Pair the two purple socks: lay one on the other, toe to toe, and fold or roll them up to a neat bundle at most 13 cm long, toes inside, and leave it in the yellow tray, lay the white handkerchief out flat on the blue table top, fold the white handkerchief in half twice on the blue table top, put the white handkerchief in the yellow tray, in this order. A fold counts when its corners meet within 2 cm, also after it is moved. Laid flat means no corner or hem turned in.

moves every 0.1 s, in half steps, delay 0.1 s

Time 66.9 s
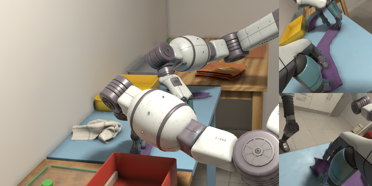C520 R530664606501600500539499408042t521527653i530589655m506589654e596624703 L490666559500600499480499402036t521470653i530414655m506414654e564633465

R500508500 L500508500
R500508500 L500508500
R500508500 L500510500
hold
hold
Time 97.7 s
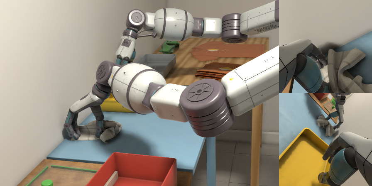C520 R471643684478597507466499406040t521528653i530588655m506589654e596607713 L443667593500600500599500486056t521480653i530404655m506404655e539611496

R464510404497502497500e455508461 L488504451i500499499
R464510404499502496500e453506459 L487504448
R462508405497504497500e452508456 L486502444m500499500e507494460
R462512405497504497500e453510451 L486502444e507492460
R462508405497504497500e452504449 L486502444e510494462
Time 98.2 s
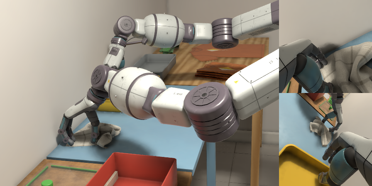C520 R461646658482598506463499407040t521528653i530588655m506589654e583609701 L440667579500600500599500486056t522480653i530404654m506404655e540610486

R464508404499504496500 L487504448e509496466
R464508404499504496500 L487504448
R462510405499504496500 L490502457t499500500
R462510405497504497500 L491504469
R462510405497504497500 L496504485
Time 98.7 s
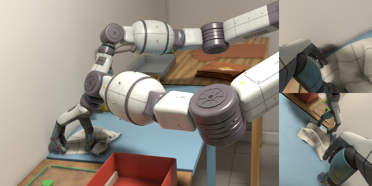C520 R450649629488599504459499409040t521528653i530588655m506589654e569610684 L436667565500600500599500486057t522480653i530404654m506404655e542609479

R463508407499504496500
R465508408499504496500e457488431
R466510412e462488434 Lm500499499
R471508429498502499500
R481506447498502499500 Li500500501
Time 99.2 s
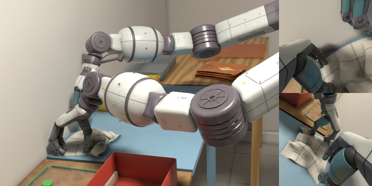C520 R441651606491600503457499410040t521528653i530588655m506589654e558608666 L436667565500600500599500486057t521480653i530404654m506403654e543609479

R490502474 Lm500500501
R496502493 Lm500501501
L500504500
R500500500500500500500
R500504500t500499500i500501500
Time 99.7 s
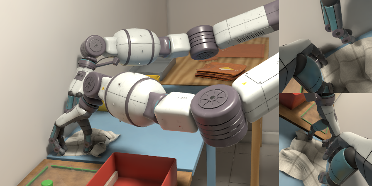C520 R440652601492600502456499410040t521528653i530588655m506589654e557607663 L436667565500600500599500486056t521480653i530404655m506404655e543609479

R494520502t500498500i500502500m500502500 L500506500
R488538503501498502500 L500508500500500500500
R483552505501496504500t500498500
R481556506503496503500 L500510500500500500500
R483554505503496503500 Lt499500501
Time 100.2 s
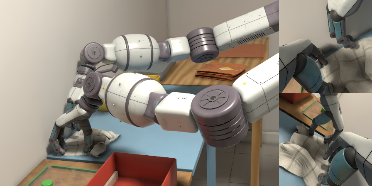C520 R436662603490599503458499409044t521526653i530590655m506590654e556610658 L436667565499600500599501486056t521480653i530404655m506404655e543610478

R484544503
R490530503501498502500
R494516502 L500512500499500502500i501500499
R497518503 Lt500501500
Rt499501500
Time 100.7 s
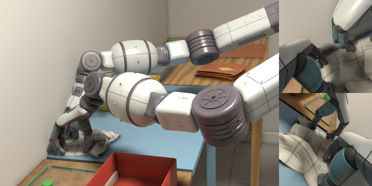C520 R435667603489599504460499409045t522525653i530589654m506590654e555610654 L437667565499600500599501486054t521479654i530404654m506404655e543610479

Lt500503500i499500501
Ri500502501 L496512499i499500501
Lt500503500
R497516503 L496512499499500498500
R497514503502502499500t499503500i500499500m500498500 L496512501t500499500i500503500m500502500
R496514501t499506500i500495500m500495500 L496512501499500498500t500495500i500506500m500505500
R498512499 L499512502m500505500
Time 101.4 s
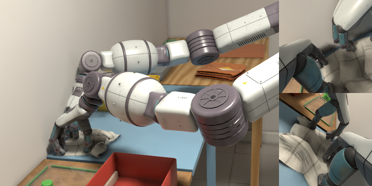C520 R435667602489599503459499409042t521526653i530588655m506589654e555610654 L436667565500600500599500486055t521480654i529405655m506405655e542609479

R498512499t500505500i500495500m500495500 L499514502t500495500i500506500m500505500
Rt501505500i500495500m500495500 Lt500496500i500506500m500505500
R496512501i500495500m500495500 Lt500496500i500506500m500505500
Rt500505500i500494500m500495500 Lt500495500i500507500m500505500
R496514501t500505500i500494500m500495500 Lt500495500i501507500m500505500
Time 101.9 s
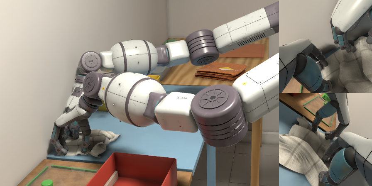C520 R434666601489599503459498409028t521534653i530583655m506581655e555610653 L436667565500600500599500487040t521472654i529410655m506414655e543610479

Rt500505500i500493500m500495500 Lt500495500i501508500m500505500
R499514502t500505500i500493500m500495500 Lt500495500i500508500m500505500
Rt500505500i500492499m500495500 Lt500495500i500508499m500505500
R499514502t500505500i500491499m500495500 L500514500t500495500i500509499m500505500
Rt500505500i500491499m500495500 Lt500495500i500508499m500505500
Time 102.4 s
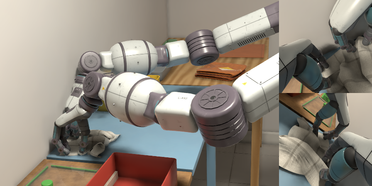C520 R434666601488599503459498409015t521541653i530578656m506574655e555610653 L436667565500600500599500486026t521465654i530418655m506421655e543610479

R497514503t500505500i500492499m500495500 Lt500494500i500506500m500505500
R497514503t500505500i500491499m500495500 Lt500494499i500505500m500505500
R496514501t500505500i500491499m500495500 Lt500493499i500505500m500505500
Rt500505500i500491499m500494500 Lt500493499i500506500m500505500
R499514502t500505500i500491499m500494500 Li500505500m500505500
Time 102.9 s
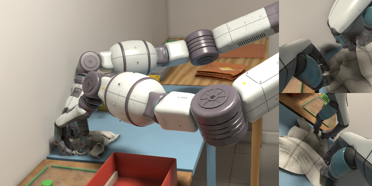C520 R433666600489599503459498409000t522548654i530570656m506566655e554610652 L436667565500600500599500486010t522459653i530428655m506429655e542609479

R499514502t500506499i500491498 Lt500496500i500506500m500505500
Rt500508497i500491497m500497498 L501514502t500496500i500506500m500505500
Rt502523492i499483494m501492496 Lt500496500i500506500m500506500
Rt504535485i498475489m501488494 L501514502t500495500i500506499m500506500
Rt505539482i498472487m501487493 Lt500495500i500501499
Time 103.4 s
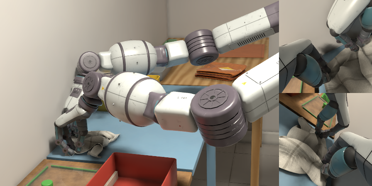C520 R433666599489599503459498409000t522549654i530566656m506562655e554610652 L436667565500600500599500486000t522454654i530436655m506436655e542609479

Ri498472487 Lt500493498i500507498m500503498
Lt502479492i499515494m501508496
Lt504467485i498524489m501512493
Lt504464483i498524488m501514493
hold
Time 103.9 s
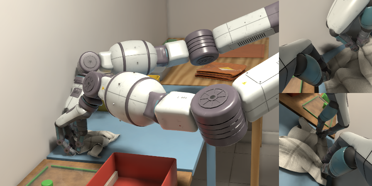C520 R434666600489599504459499409000t522551654i530566656m504559654e554610652 L436667565501600500599499486000t521450653i530440654m506439655e542609480

hold
Lm503511494
hold
R499508502 L498508499
R501500502 L500498500
R505486503 L506480498500502500500
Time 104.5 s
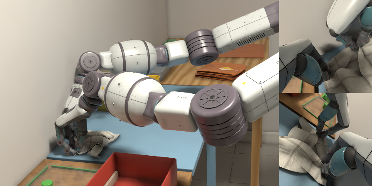C520 R434666600489599504459499409000t522551654i530566656m504559654e554610652 L436667565501600500599499486000t520450653i530440654m505440654e542609479

R515464500 L512458499
R527442500500504500500 L521438502500504500500
R542428502499508498500t504533486i499475489m503492496 L533426505500508500500
R553422503499512496500t503526490i499479492m503494497 L539418505500512500500e501466466
R557416502496514495500t503528489i499478491m503493496 L543416506499514498500e500462465
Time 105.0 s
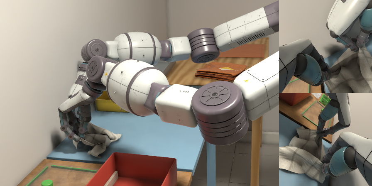C520 R444648600490599505453499412000t522551654i531566656m505560654e559610665 L444648566500600499598500479000t520450653i530440654m505440654e543604472

R559414502496514493500t503531486i499475489m502491495 L546414508499514498500e500464471
R561414503498514492500t502536484i495475489m501490494 L545412506501514498500e500466473
R561410503498514494500t503539481i494473487m501488493e517476553 L545410506501514498500e499464475
R561412503496514495500e516474549 L547412505499514498500e498464480
R562410505496514493500 L546410509499514498500e497462484
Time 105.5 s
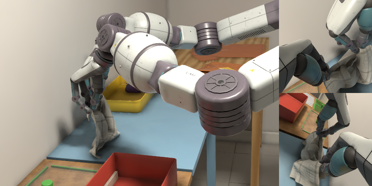C520 R461624601495600503441499419000t524551654i532566656m511561655e564605680 L457624567500600499594500466000t520450653i530440654m505440654e543594465

R562412505498514492500 L546410508499514498500e498462486
R559414504498514494500 L546412508499514498500e497464488
R559412502498512494500 L543412506499514498500e495462491
R553422503498512492500 L541422505499512498500e496466493
R540438503496510495500 L533436505501510498500e496472495
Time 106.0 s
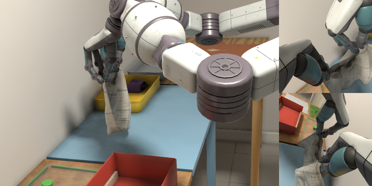C520 R475603601499600502433501426000t524551654i532566656m511561655e567597689 L468603569500600499590500456000t520450653i530440654m505440654e542584461

R528460502499506496500 L520460505501508498500
L507484502
R499496498t501534485i497475489m496490494 L500498500
R498502499t500527489i497479491m496492495
Rt499520493i498484494m497494497
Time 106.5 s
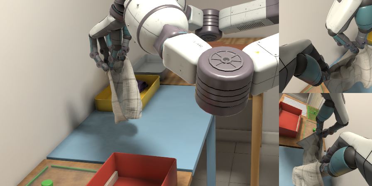C520 R479598602501600501431501428000t523551654i530567656m506560654e567596690 L471598569501600500588499453000t520450653i530440654m505440654e542582461

hold
hold
hold
hold
hold
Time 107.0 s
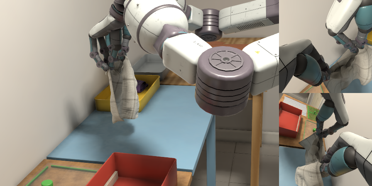C520 R479598602501600501431501428000t523551654i530567656m505560654e567595690 L471597569501600500588499453000t520450653i530440654m505440654e542582461

hold
hold
hold
hold
R510514497 L510518497
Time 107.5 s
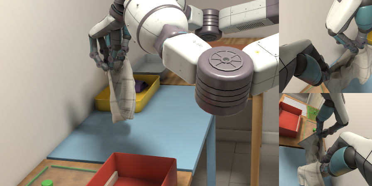C520 R479598602501600501431501428000t523551654i530567656m505560654e567595690 L471597569501600500588499453000t520450653i530440654m505440654e542582461

R523530491 L521540494
R534546488 L535560490
R544554485 L542570486
R554560484499500498500 L551576483499500498500e531530464
R561560480498500494500 L558570483498500494500
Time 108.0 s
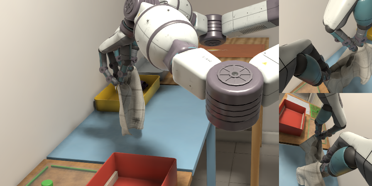C520 R490612598501600501431502428000t523551654i530567656m505560654e573604694 L482615566501600499588498453000t520450653i530440654m505440654e548590454

R567560481498500492500 L561562482498500492500
R573560479497500490500 L565560481498500492500
R575556478497500490500 L567556481497500490500
R577556478497500490500t500522492i499482493 L569556480497500490500
R577558480497500490500 L569556480497500490500e529512471
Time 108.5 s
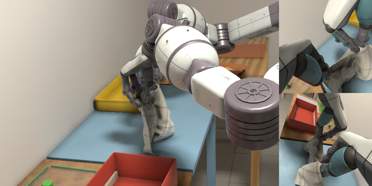C520 R509626592508600499431505428000t523551654i531567656m505560654e583614698 L499630561508600497588492453000t520450653i530440654m505440654e557597445

R575560478497500488500t500520493i498483494 L567556479497500488500
R573562479496500487500 L565554481496500487500
R571564479496500485500 L565558481495500483500
R569564480495500483500e536530508 L563558482495500483500
R567566481494500481500i500483494 L563558482495500483500
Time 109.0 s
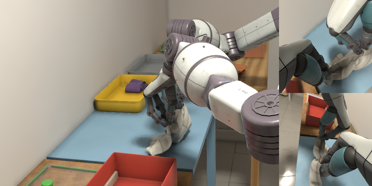C520 R529643586520598495431511428000t522550654i529567656m505559654e593624700 L518645556520598494586479454000t520450653i530440654m505440654e564601438

R567566481494500481500t501522491i500482493 L563558482495500483500
R568568483495500483500t501520493i500483494 L563558482495500483500
R566564483496500485500 L561556482495500483500e520512484
R563560482496498485500 L560554483495500483500e517508487
R550550486496500487500 L548544486496500487500
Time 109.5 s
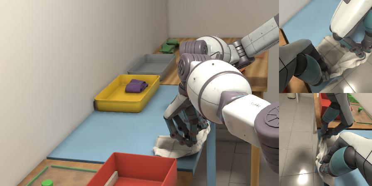C520 R548661581535593491434518427000t523550654i531566656m505559654e603633700 L536661551535593489582464455000t520450653i530440654m505440654e570605434

R537536489497500488500t500521492 L535532490497500490500
R519520494 L517518495498500494500
L504504499
R500500500
hold
Lt506466484
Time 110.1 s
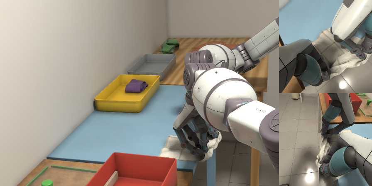C520 R553666580540591490435520427000t523550654i531566656m505559654e606636700 L540665549539591488580460456000t520450653i530440654m505440654e572606433

Lt504477490i499512494m502503496
Lt502499498i500492501m501489500
L500498500t501515501i501482501m501479502
Lt500518501i500484501m500481500
Li500486500
Lt500506500m500497499
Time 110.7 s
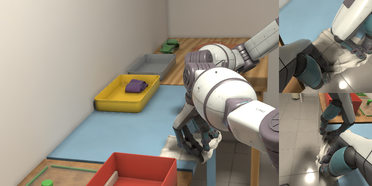C520 R553666580540591490435520427000t523550654i531566656m505559654e606636700 L540665549539591488580460456021t521463653i531423655m506420655e572606433

hold
hold
hold
L500496500
L500492500
L500490500
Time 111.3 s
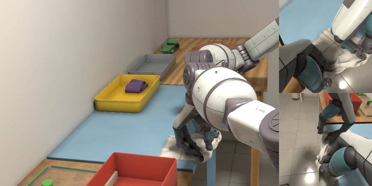C520 R553666580540591490435520427000t523550654i531566656m505559654e606636700 L540664549539591488580460456027t521466653i530419655m506418654e572606433

L498484499502502506500
L496476499504502513500
L486474502506502521500
Ri498484494m501496497 L474478505509504524500
Rt499512495i498491497m501502499 L456490506510504528500
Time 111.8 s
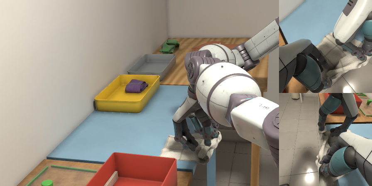C520 R553666580540591490435520427000t523550654i531566656m505559654e606636700 L538659550528595491584471453027t521466653i530418655m506418654e574604431

R498498501t499497498i499505499m500514500 L446502507508504529500
Rt498487499i499515500m500521502 L448512507508504527500
R500496500t499485500i500517500m500519501 L458520506507504523500t500501500i500498500m500498500
R502492499t500487500i500513499m500510500 L471528502504502515500e511508495
R500490500501502502500t500495500i500504499 L484534501505500509500
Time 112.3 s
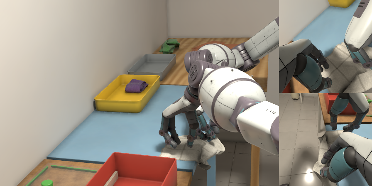C520 R553665580540591490435520427023t521537653i530580656m506580655e606636700 L524661552505600497586494449028t521466653i530417655m506417654e577606429

R500488500501508504500 L492532502
R502484499504514505500 L499526502501500502500
R500478500509522508500 L500514500
R497474503509528510500
R489480505512530511500
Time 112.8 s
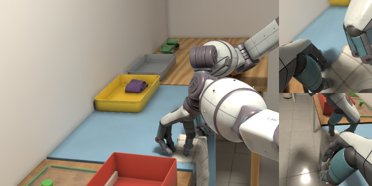C520 R553660580533594488423519439027t521534653i530581655m506581654e606635701 L522667552502600498586497449030t521467653i530417655m506417654e578608429

R479488508512532511500 Li499500500
R469494509512532513500
R464500512512532513500
R460504514512532513500e488504487
R460506514512532513500e485506484
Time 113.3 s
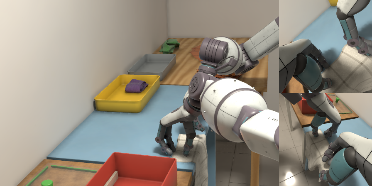C520 R545659583520598490408515465027t521534653i530581655m506581654e604636698 L522667552502600499586497449030t521467653i530417655m506417654e579608429

R460506514512532513500e483510478
R462506513512534511500e484514473 L500502500
R462504513512532511500e482512472
R464506512512530511500e482512472
R470506511511524509500
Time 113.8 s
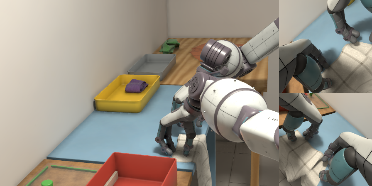C520 R534660587507600496400507496027t521534653i530581655m506581654e599640691 L522667552502600499586497449030t521467653i529417655m506417654e579608429

R477504507509518508500
R487504504506510505500
Li501500500
hold
hold
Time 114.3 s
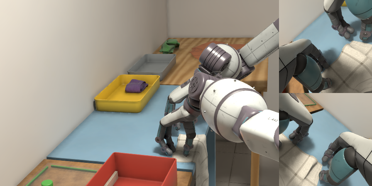C520 R530660588502600500400502507027t521534653i530581655m506581654e597641688 L522667552502600498586497449030t521467653i530417655m506417654e579608429

hold
hold
hold
hold
hold
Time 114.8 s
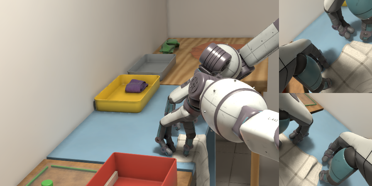C520 R530660588502600500400502507027t521534653i530581655m506581654e597641688 L522667552502600498586497449030t521467653i530417654m506417654e579608429

Li499500500
hold
hold
hold
hold
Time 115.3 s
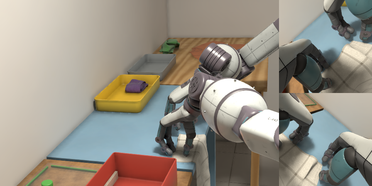C520 R530660588502600500400502507027t521534653i530581655m506581654e597641688 L522667552502600499586497449030t521467653i529417654m506417654e579608429

hold
hold
hold
Li501500500
hold
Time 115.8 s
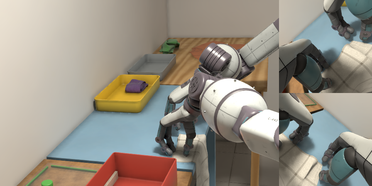C520 R530660588502600500400502507027t521534653i530581655m506581654e597641688 L522667552502600499586497449030t521467653i530417654m506417654e579608429

hold
hold
R512506497502498499500t500499500i500501500m500501500 L502502499501500502500
R522512496502496499500i500502500m500502500 L502502499504500505500i500499501
R530518496504496499500 L502502499505502509500
R530522496504496499500t500499500 L502502499505502509500
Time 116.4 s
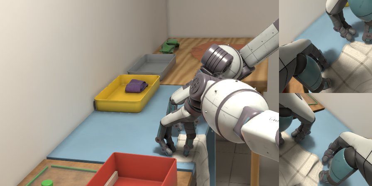C520 R534663588503600502400502505029t521534653i530583655m506583654e599642689 L522667552498600501586502449030t521467653i530417655m506417654e580609428

R520524496 L502502499505500509500
R508522498502498499500 L502504499504500507500i500501499
R502518499e503500503
R501516502e504498505 Lt501501501
R503510512e510496512
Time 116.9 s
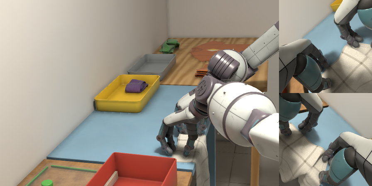C520 R536667587502600503400502503030t521533653i530583654m506583654e601643689 L523667552494600503585507448030t521467653i530417654m506417654e583609426

R509510523e516496520
R511510537e526490532
R515510546e533486541 Lt501502500
R517510551i499501501e536482546
R517510553 Lt502502500
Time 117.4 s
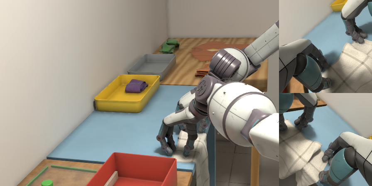C520 R539667594501600503400501503030t521533653i530583654m506583654e608639698 L523667552494600503585507448029t521467653i530417654m506417654e583609426

R516510554
R514510550
R514510540 Lt502503501
R509510533
R506510521i499502500
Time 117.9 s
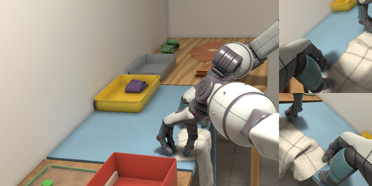C520 R543667607501600503400501503030t521533653i530582655m506583654e617635708 L523667552494600503585507448030t521467653i530417654m506417654e583609426

hold
hold
Lt502503501
hold
hold
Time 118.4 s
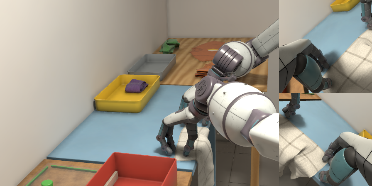C520 R543667607502600503400501503030t521533653i529583654m506583654e617634708 L523667552494600503585507448030t521467653i530417654m506417654e583609426

hold
Ri500501501
hold
hold
Ri500502501
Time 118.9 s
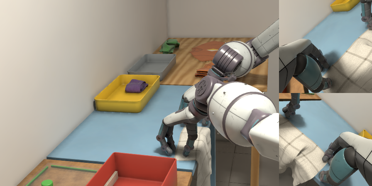C520 R543667607501600503400501503030t521533653i530583655m506583654e617634708 L522667552494600503585507448030t521467653i530417654m506417654e583609426

hold
Lt502504501
hold
R495510504 L495506504
R480508510501502498500 L479506508
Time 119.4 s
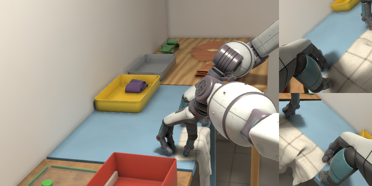C520 R543667608501600503400501503030t521533653i530583655m506583654e617634708 L522667552494600503585507448030t521467653i530417654m506417654e582609427

R461508517i500503501 L461506515
R444506522i501505501 L442506523501500502500t501498500
R433506528501502498500 L429504527t500496499
R425506530i500507501 L423502529501502502500t500495499
R425506530i500508501 L423500529t499495499
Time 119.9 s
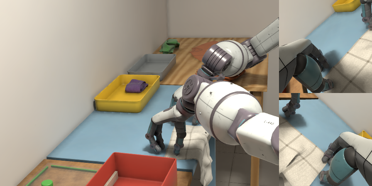C520 R531667613502600503400502505028t521533653i530580654m506583654e613632708 L510666557494600503585506448034t523471654i530417654m506417654e574612435

R427506529500502500500 L423498530t499496499
R427506529i500509501 L425498530
R427506529500502500500 L425500530501502502500t499499500
R426504532i500508502 L425506530
R425504530500502500500 L425506530
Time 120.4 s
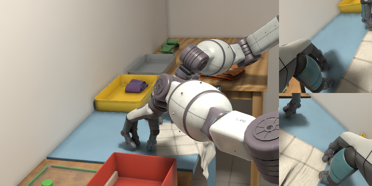C520 R512667620503600503400503506031t521533653i530584654m506583654e608630706 L489666565494600503584507446030t522467653i530417654m506417654e564615447

R427506529500504500500 L427504529501502502500
R429508529i499504501 L429504529
R435508527502502499500 L434504525
R448506521i499504501 L447502519
R463506517i500504501 L462502513501502502500
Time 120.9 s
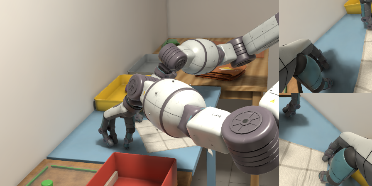C520 R494667627503600503400503507031t521533653i529584655m506583654e601629703 L471666572494600503584507446031t522468653i530417654m506417654e555615459

R482506509
Ri500504501 L496502501
hold
Ri500504500
Lt499500500
